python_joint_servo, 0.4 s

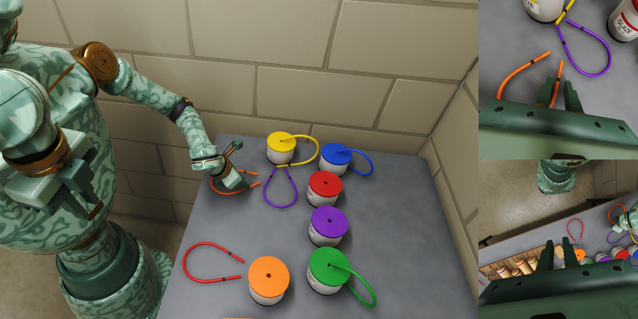R joints 133 38 -92 115 -89 111 -143, 344 -115 398, 0 9 -100, -10 99 9, 18. L joints 31 37 -44 114 138 136 41, 461 296 42, 37 44 -82, 78 -63 2, 23. Torso joints 365. Camera 677 -288 805, -25 64 -73, 93 37 0
right.servo_j([2.327, 0.658, -1.602, 2.005, -1.551, 1.941, -2.500])
right.gripper.move(0.018)
left.servo_j([0.542, 0.641, -0.769, 1.986, 2.407, 2.370, 0.722])
left.gripper.move(0.023)
torso.move(0.365)

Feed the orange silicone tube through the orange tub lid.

left.servo_j([0.527, 0.636, -0.772, 1.969, 2.427, 2.320, 0.753])
